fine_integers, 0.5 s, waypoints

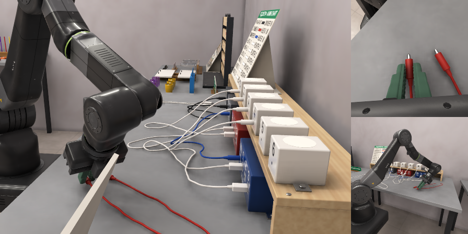R 397 -289 28, -40 48 -78, 77 64 0, 11. Base. Camera 642 -938 362, -8 96 -28, 100 9 1
39727,-28851,2840,-10671,-22643,-3730,1104,0,0,0

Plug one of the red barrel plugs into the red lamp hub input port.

39802,-29091,5182,-10664,-22639,-3729,793,3,-3,-2
